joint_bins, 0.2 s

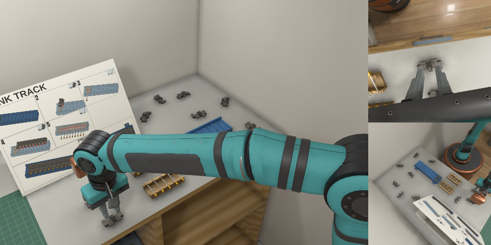R joints -50 8 100 0 72 29, 489 511 47, 0 0 -100, -37 93 0, 24. Camera -109 496 824, 73 -24 -64, -32 -95 0

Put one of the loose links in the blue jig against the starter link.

128 129 131 128 124 128 56
